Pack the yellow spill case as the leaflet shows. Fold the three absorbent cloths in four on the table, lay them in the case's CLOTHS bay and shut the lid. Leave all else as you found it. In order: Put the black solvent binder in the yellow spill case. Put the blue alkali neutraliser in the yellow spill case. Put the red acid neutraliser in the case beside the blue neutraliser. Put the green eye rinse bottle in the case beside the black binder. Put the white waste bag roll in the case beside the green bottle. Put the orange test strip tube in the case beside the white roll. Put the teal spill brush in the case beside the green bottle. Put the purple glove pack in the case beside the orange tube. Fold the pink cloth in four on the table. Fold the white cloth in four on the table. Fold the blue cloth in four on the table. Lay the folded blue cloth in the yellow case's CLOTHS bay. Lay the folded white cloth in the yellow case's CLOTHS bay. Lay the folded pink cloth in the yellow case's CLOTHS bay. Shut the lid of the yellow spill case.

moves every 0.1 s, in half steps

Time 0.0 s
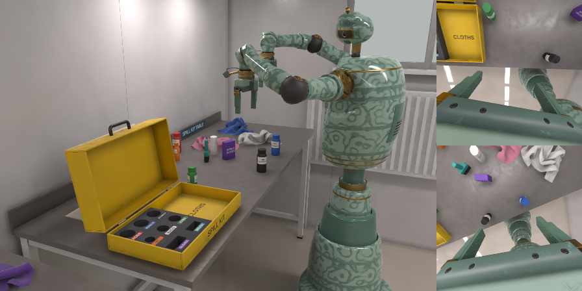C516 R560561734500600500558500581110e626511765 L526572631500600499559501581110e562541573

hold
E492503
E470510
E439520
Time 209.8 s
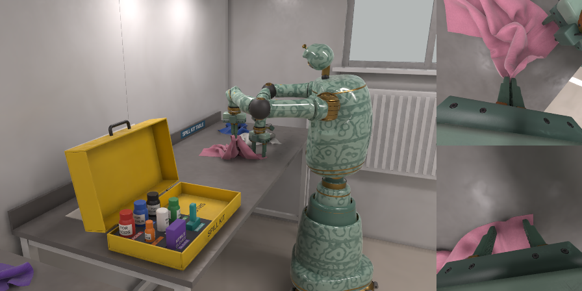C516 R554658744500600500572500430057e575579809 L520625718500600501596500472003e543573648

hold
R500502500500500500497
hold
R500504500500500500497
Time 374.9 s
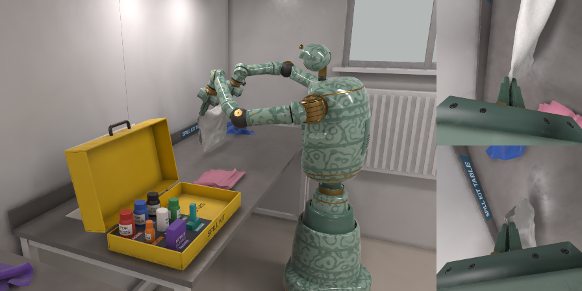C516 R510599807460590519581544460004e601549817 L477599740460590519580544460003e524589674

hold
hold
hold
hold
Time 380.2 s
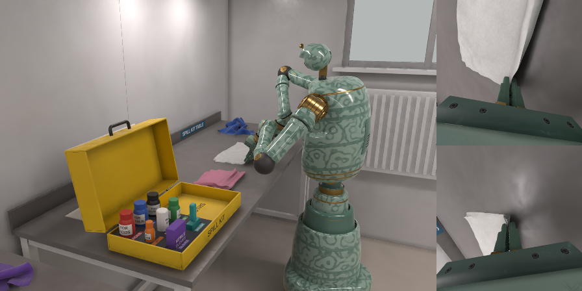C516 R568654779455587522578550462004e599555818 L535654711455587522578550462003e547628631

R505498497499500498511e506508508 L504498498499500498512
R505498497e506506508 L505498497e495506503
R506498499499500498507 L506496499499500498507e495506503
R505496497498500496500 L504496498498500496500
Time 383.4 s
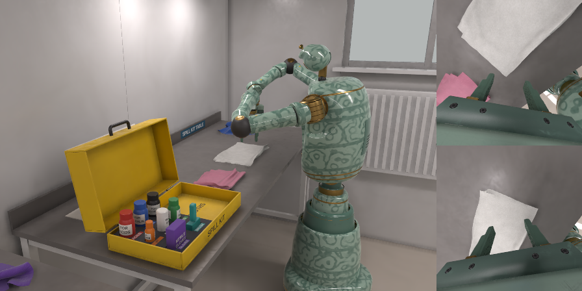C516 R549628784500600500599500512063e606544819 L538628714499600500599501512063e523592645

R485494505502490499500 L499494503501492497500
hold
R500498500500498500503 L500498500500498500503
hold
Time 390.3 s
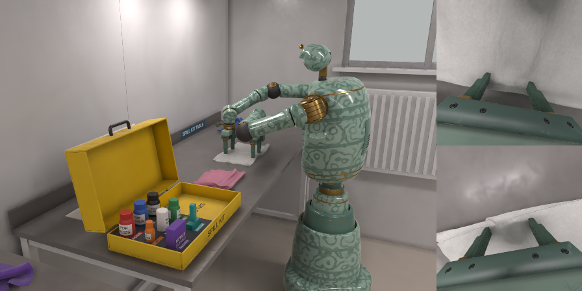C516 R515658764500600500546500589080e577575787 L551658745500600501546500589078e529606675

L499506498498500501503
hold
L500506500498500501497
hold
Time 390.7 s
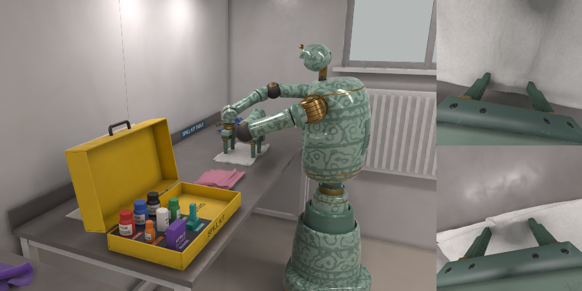C516 R515658764500600500546500589080e577575787 L551658745500600501546500589078e529606675

L499506498
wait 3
L499506498498500501503
hold
hold
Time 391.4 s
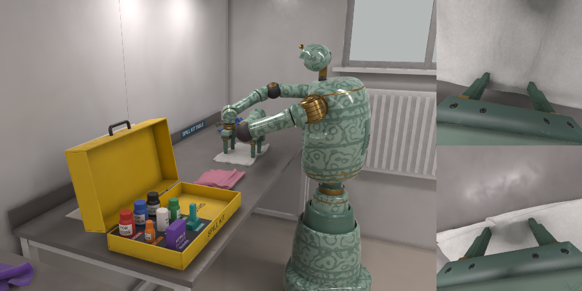C516 R515658764500600500546500589080e577575787 L551658745500600501546500589081e529605675

L499506498497500499497
hold
hold
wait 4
L499506498498500501503
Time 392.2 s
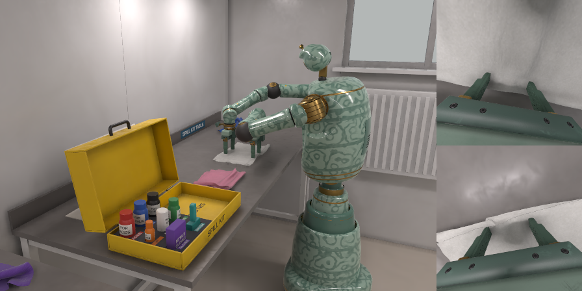C516 R515658764500600500546500589080e577575787 L551658745500600500546500589079e529605675

hold
L500506500498500501497
hold
L499506498
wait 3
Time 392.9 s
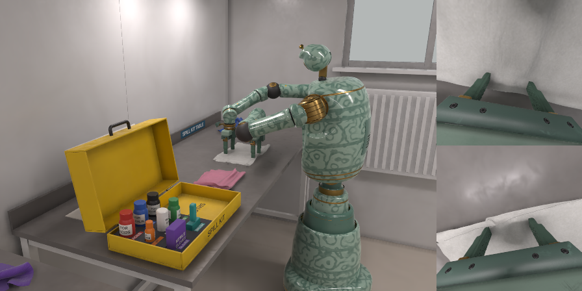C516 R515658764500600500546500589080e577575787 L551658745500600500546500589078e529605675

L499506498498500501503
hold
L499506498498500501497
hold
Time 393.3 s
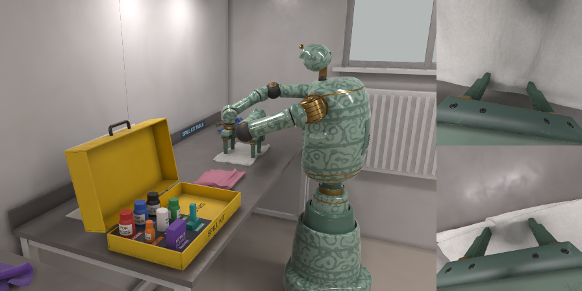C516 R515658764500600500546500589080e577575787 L551658745500600500546500589078e529605675

hold
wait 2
R500506500500500500495 L499506498498500501497
L497506499
hold
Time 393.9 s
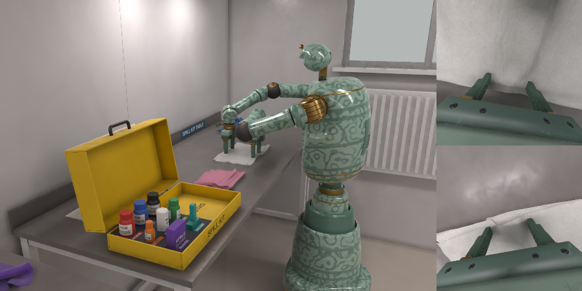C516 R515658764500600501546500589075e577575787 L551658745500600500546500589075e529605675

hold
hold
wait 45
R500506500500500500495 L497506499498500501495
R498506501
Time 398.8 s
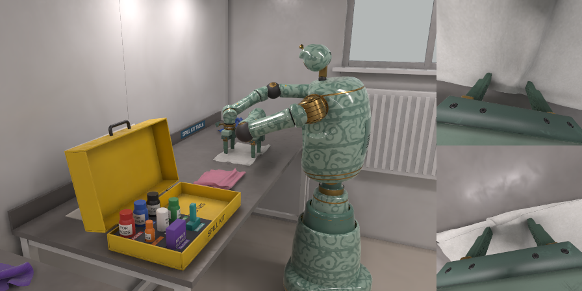C516 R514658764500600501546500589070e577575787 L551658745500600500546500589070e529605675

hold
R500506500497500499497
R500506500497500499490
R501506502500500500500
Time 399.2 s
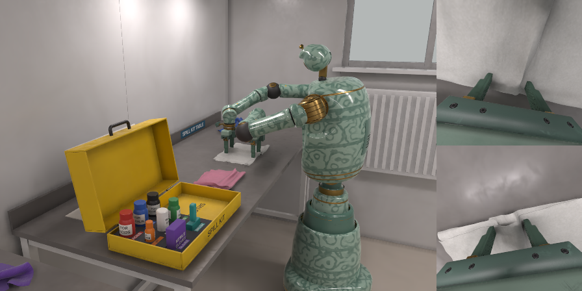C516 R514658764500600500546500589061e577576787 L551658745500600500546500589070e529605675

R500506500500500500509
hold
hold
R500506500500500500496 L497506499498500501495
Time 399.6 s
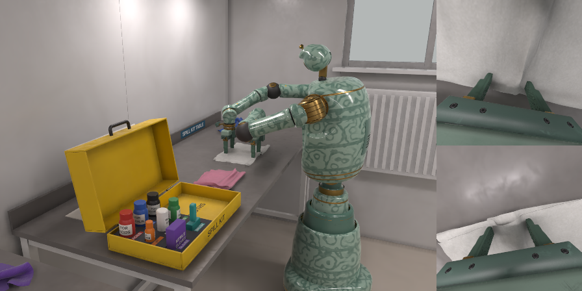C516 R514658764500600500546500589070e577575787 L551658745500600500546500589070e529605675

hold
hold
R500506500500500500497
hold
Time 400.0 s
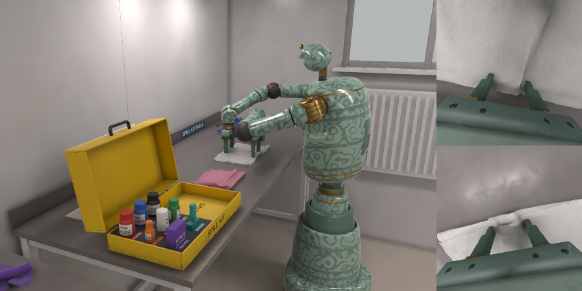C516 R514658764500600501546500589063e577575787 L551658745500600500546500589065e529605675

hold
R501506502497500499497 L498506501498500501495
hold
L497506499
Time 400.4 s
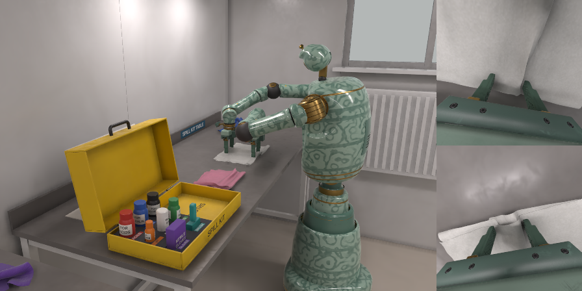C516 R514658764500600500546500589060e577576787 L551658745500600500546500589060e529605676

R500506500
hold
R500506500500500500500
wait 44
R498506501500500500495 L497506499500500500495
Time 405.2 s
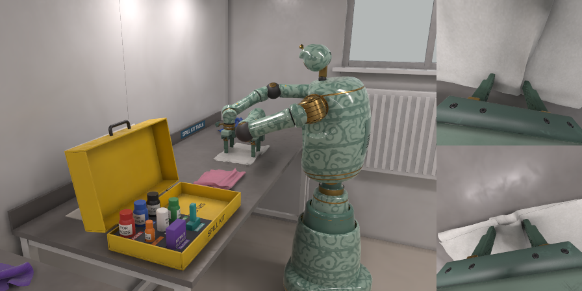C516 R514658764500600500546500589060e577576787 L551658745500600500546500589060e529605676

hold
hold
hold
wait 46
R500506500500500500495 L497506499498500501495
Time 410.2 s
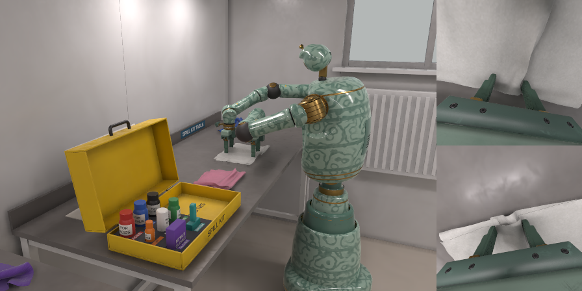C516 R514658764500600500546500589055e577576786 L551658745500600501546499589055e529605675

hold
R499506503
hold
hold
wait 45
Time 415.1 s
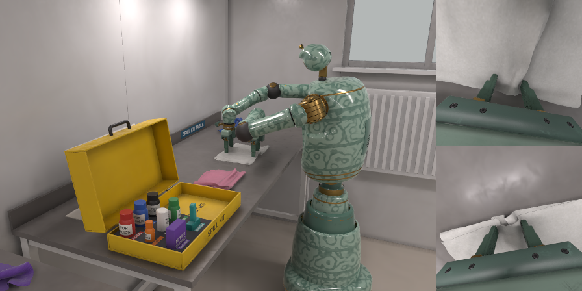C516 R514658764500600500546500589050e577576786 L551658745500600500546500589050e529605676

R500506500500500500495 L497506499498500501495
R498506501
hold
L498506501
hold
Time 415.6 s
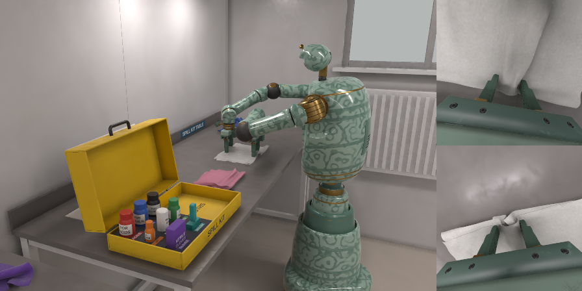C516 R514658764500600500546500589045e577576786 L550658745500600500546500589045e529605676

L497506499
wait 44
R501506502499500498495 L497506499500500500495
hold
R498506501
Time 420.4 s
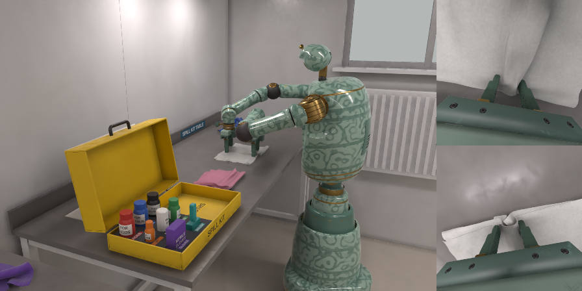C516 R514658764500600500547500588040e577576786 L550658745500600501546499589040e529605675

L498506501
hold
hold
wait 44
R500506500500498500495 L497506499498498501495
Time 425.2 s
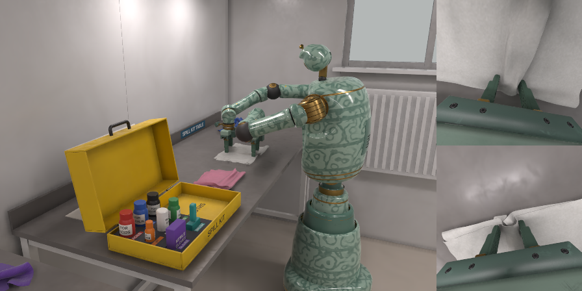C516 R514658764500600500547500588040e577576786 L550658745500600501546499589040e529605676

hold
R498506501 L498506501500500500497
hold
hold
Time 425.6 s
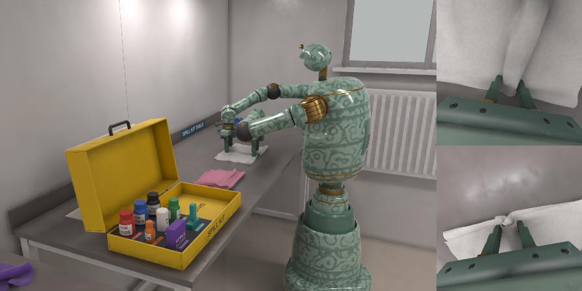C516 R513658764500600500546500589035e577576786 L550658745500600501546499589033e529605676

R500506500500500500495 L497506499498500501497
hold
hold
R498506501500500500495 L497506499500500500495
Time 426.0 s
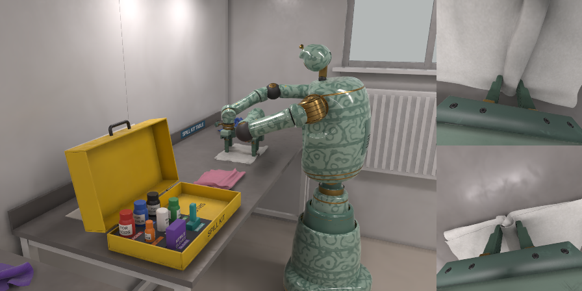C516 R513658764500600500546500589030e577576786 L550658745500600500546500589030e529605676

hold
hold
R498506501500500500495 L498506501498500501495
hold
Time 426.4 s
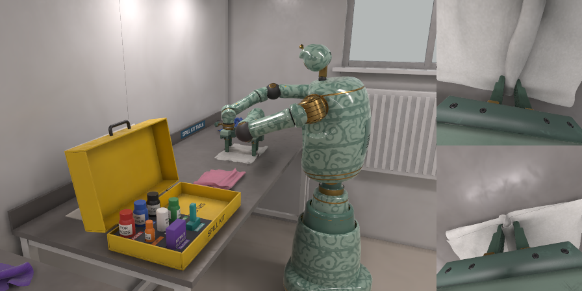C516 R513658764500600500546500589020e577576786 L550658745500600500546500589020e529605676

L497506499
R498506501500500500495 L497506499500500500495
hold
R498506501500500500497
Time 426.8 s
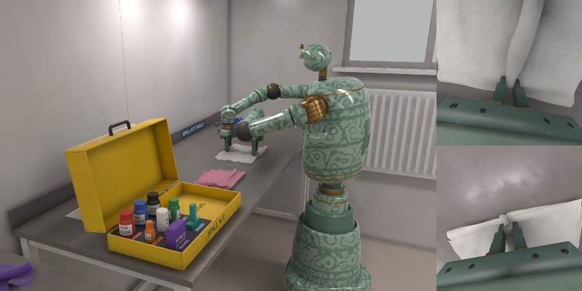C516 R513658764500600500546500589016e577576786 L550658745500600500546500589015e529605676

hold
hold
R498506501500500500497 L498506501498500501495
R499506503500500500497
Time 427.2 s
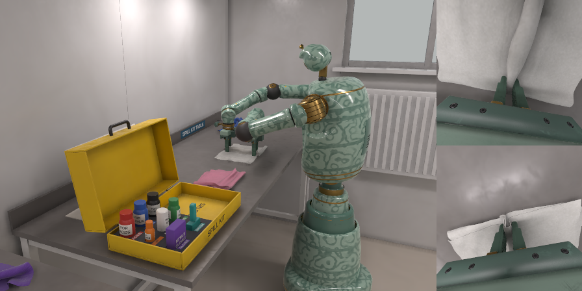C516 R513658764500600500546500589013e577576785 L549658746500600500546500589012e529605676

L497506499500500500500
R498506501
hold
R498506501500500500495 L498506501498500501495
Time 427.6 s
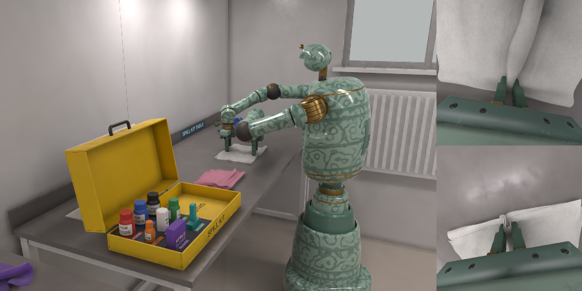C516 R513658764500600500546500589013e577577785 L549658746500600500546500589012e529605676

hold
L497506499500500500500
hold
R498506501500500500494 L497506499500500500495
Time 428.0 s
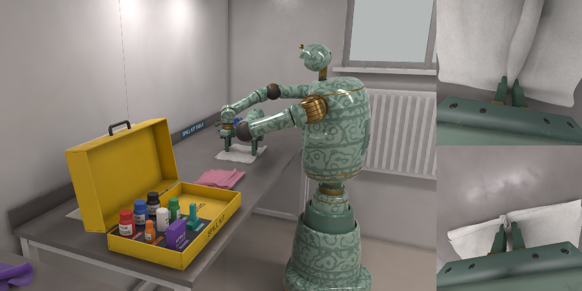C516 R513658764500600500546500589012e577577785 L549658746500600500546500589011e529605676

hold
hold
hold
R498494501 L497494499
R499480498 L496480497
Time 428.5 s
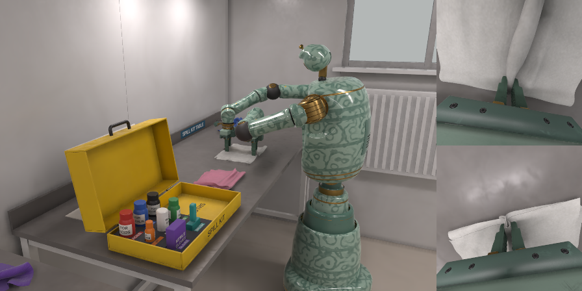C516 R512657765500600500546500589011e577576785 L549657746500600500546500589010e529605676

R500462496 L498464496
R502450495 L499452494500502500500
R500444496 L496444493
R500446496 L496444491497502499500e488462499
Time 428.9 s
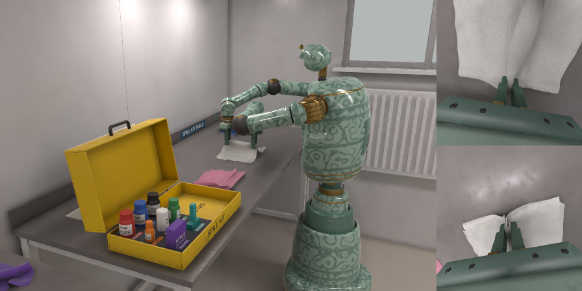C516 R512647764500600500546500589011e577570786 L548646744500600500547500588010e526597675

R500446496499504498500 L492446488497504499500
R503446496499506498500 L491446486500506500500
R504448498500514500500 L490448485500514500500
R504448500500522500500 L489450481500522500500
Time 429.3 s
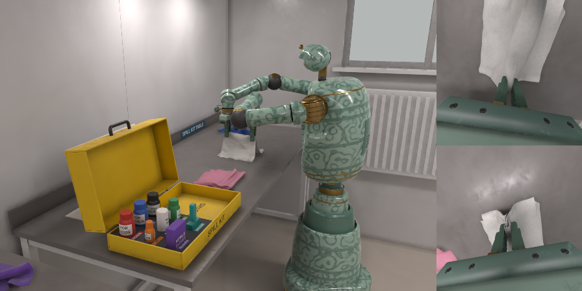C516 R512635763500600500553500585011e578563787 L546635741500600500554500584010e524589673

R503450501500526500500 L485452478499526498500
R504452500500526500500 L481450476497526499500e493476481
R504454500500526500500 L481452474498526501500e493478477
R504456500500524500500 L481456474500524500500
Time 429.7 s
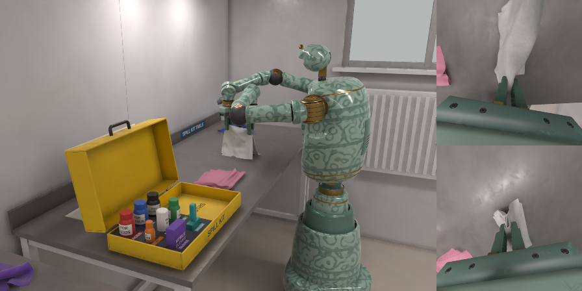C516 R513625763500600500569500572011e580556787 L541625736500600500569500572010e522584668

R503460501500526500500 L479462475500524500500
R502466499500526500500 L478466477498526501500
R501472497499526503500 L474472479499526503500
R503478496500524504500 L470478479500526504500
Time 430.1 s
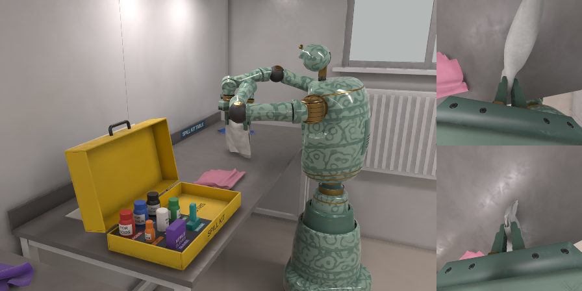C516 R513618763498600500582502558011e581552787 L536618731499600500582501557008e521580663

R500484496501524506500 L470486479501524506500
R499490494501526506500 L468490480500524509500
R499492494501526506500 L466492481500526509500
R499492494501526506500 L464492482501526506500
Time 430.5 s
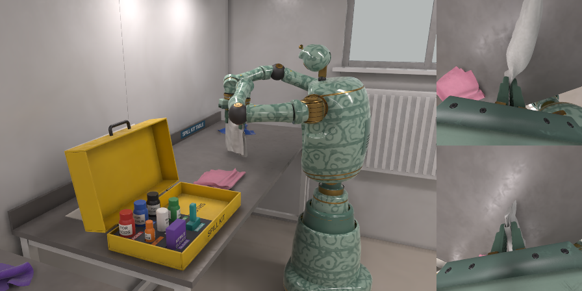C516 R513616762494600502591505541011e582549788 L528616727493600501591506540004e521580658

R498492492501524506500 L464492482501526506500
R500492491501524506500 L464494482499526507500
R501492493499526507500 L466494481499524507500
R499492494499526507500 L466492481501524506500
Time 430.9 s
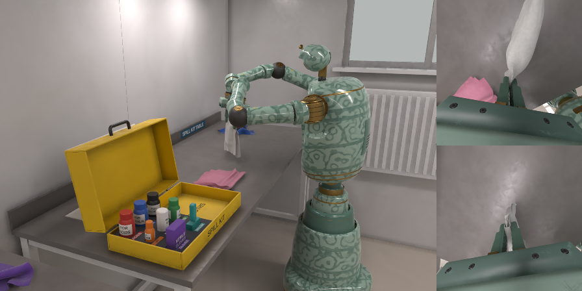C516 R512614761489599503597510523011e583547788 L520614723489599503597510523004e521583653

R499492494501526506500 L466492481502526508500e501502475
R498494492501526506500 L464494482502526508500e501496475
R498496492501526506500 L465494484501526506500
R496496493502524508500 L464496486499524507500
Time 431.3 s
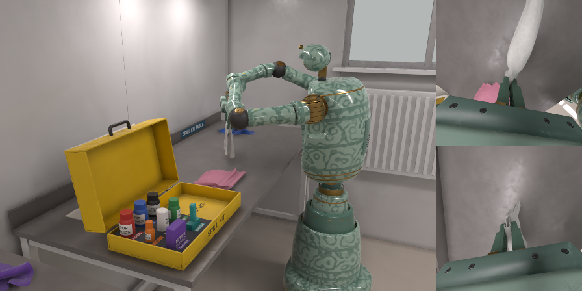C516 R512613759485599506599514503011e584546787 L513613719485599507599514503004e521584648

R492498493501524511500 L460498491501524511500
R491500491500522513500 L458502492500524513500
R489502492500522513500 L457504494498522514500
R487502491498522514500 L456504497499522516500
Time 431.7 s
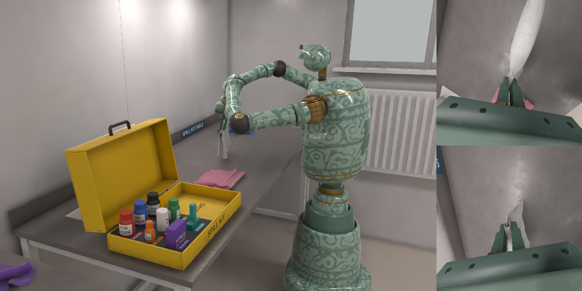C516 R509614757478597510596524486011e584545786 L503614718477597509596524486004e522589647

R485504492498522514500 L454504498501522515500
R485504492501522515500e497494486 L454504498501522515500e505526497
R487504491501522515500e498494483 L454504498501522515500e506524499
R487504491500520513500e498498487 L454504498499522516500
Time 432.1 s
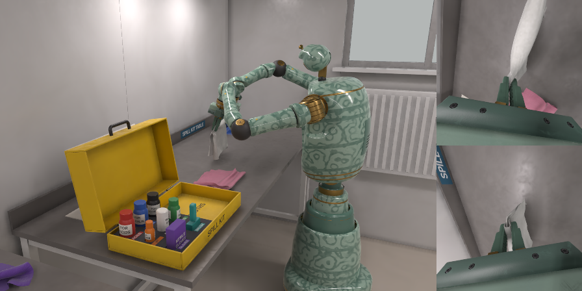C516 R506615755469594514590534471011e583544784 L493615718469594514589534470004e523595647

R488504493500518513500 L462506499500518513500
R488504495499518512500 L466504499499516512500
R493502495500512509500 L475502499500512509500
R496500495501508506500 L482502500499508507500
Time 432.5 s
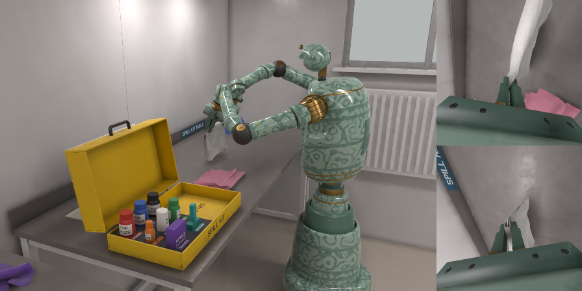C516 R504616754464592517583540461011e583545781 L486616717464592517583540461004e525600648

L491500500500504504500
R500498500498502501500
L502498499
R502500499500500500500
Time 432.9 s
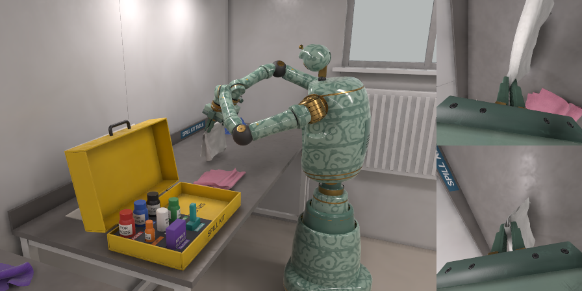C516 R503616754463591517582541460011e582545781 L485616718463591518582541460004e525601648

hold
hold
hold
hold
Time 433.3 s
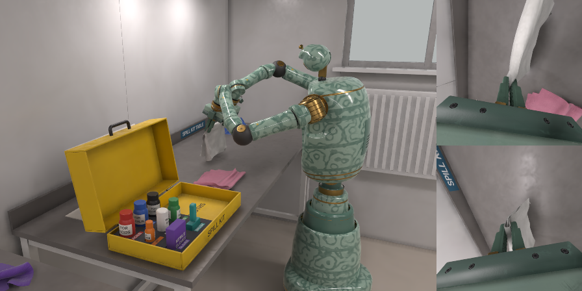C516 R503616754463591518582541460011e582545781 L485616718463591518582541460004e525601648

hold
hold
hold
hold
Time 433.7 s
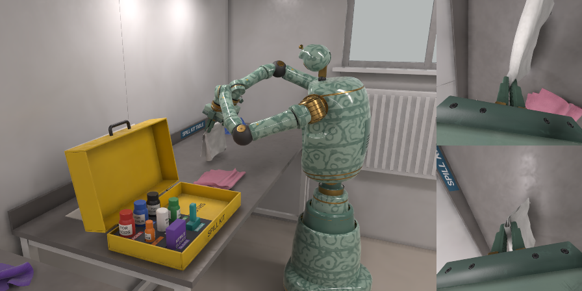C516 R503616754463591518582541460011e582545781 L485616718463591518582541460004e525601648

hold
hold
Le494474483
L501498502e490450469
Le490440467
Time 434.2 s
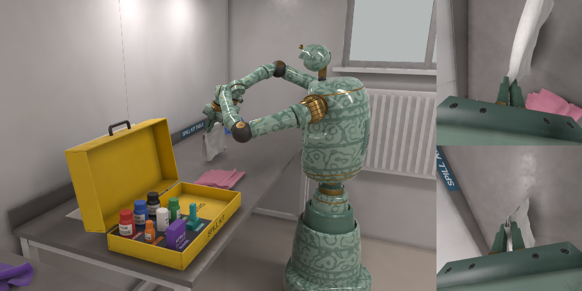C516 R503616754463591518582541460011e582545781 L485616718463591518582541460004e524596645

L502496499e492440470
Le494442474
Le497442479
Le499440480
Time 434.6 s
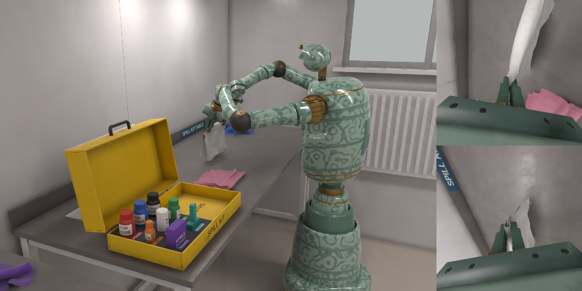C516 R503616754463591518582541460011e582545781 L485616718463591517582541459004e522583640

Le501440484
Le503442488
Le503460492
hold
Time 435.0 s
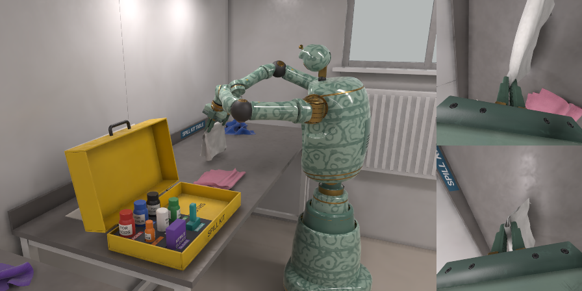C516 R503616754463591518582541460011e582545781 L485616718463591518582541459004e523572638

hold
hold
L500500500501500502500
R503506501501500502500 L502508499
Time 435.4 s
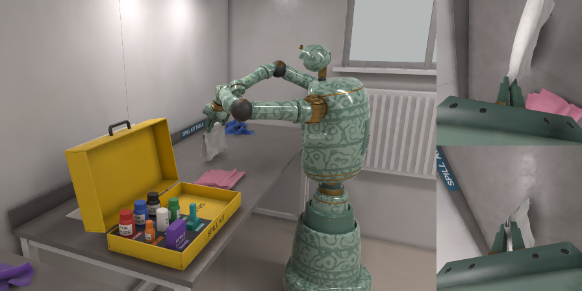C516 R503616754463591518582541460011e582545781 L485616718463591518581541459004e523572638

R505516497502500504500 L505516497504500503500
R511524495502502504500 L511524495504500503500
R516526492503502505500 L515526490503500505500
R525522488 L524520486
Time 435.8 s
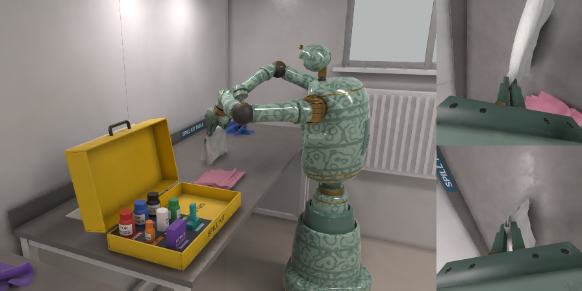C516 R506621753460590520580544460011e582545781 L488621716460590520580544461004e523575635

R535514485501500502500 L534514483502500504500
R540508483501500502500 L540510481
R540508481501500502500 L540508481501500502500
R540510481501500502500 L540510481
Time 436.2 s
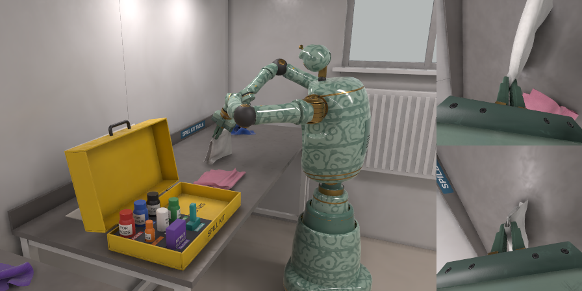C516 R514624749459589520580546460011e584542781 L496624712459589521580546461004e525576629

R540510481501500502500 L540512481501500502500
R538512482 L538514482
R536516482503500501500 L536516482
R534522483 L532522484498500501500
